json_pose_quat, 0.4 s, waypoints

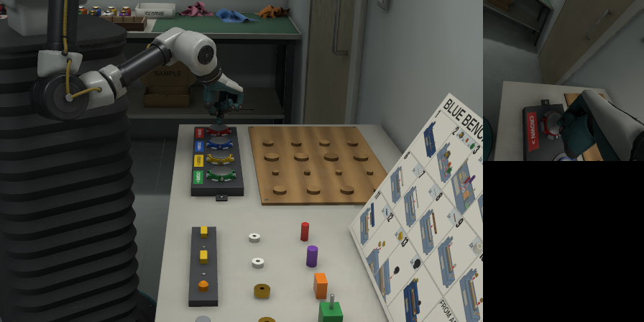R 324 -230 50, 0 0 -100, 94 35 0, 0, tips 21 44 80, 17 48 125, 6 44 74, -10 40 66, -22 39 59. Base. Camera -411 -1452 551, 50 77 -39, 84 -54 2
{"arm": {"position": [0.324, -0.230, 0.050], "rotation": [0.001, 0.570, 0.822, 0.001], "gripper": 0.000, "thumb": [0.021, 0.044, 0.080], "index": [0.017, 0.048, 0.125], "middle": [0.006, 0.044, 0.074], "ring": [-0.010, 0.040, 0.066], "little": [-0.022, 0.039, 0.059]}, "base": [0.000, 0.000, 0.000]}

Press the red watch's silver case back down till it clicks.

{"arm": {"position": [0.324, -0.228, 0.039], "rotation": [-0.001, 0.554, 0.833, 0.002], "thumb": [0.022, 0.045, 0.080], "middle": [0.006, 0.044, 0.075], "ring": [-0.010, 0.040, 0.067], "little": [-0.022, 0.039, 0.060]}}
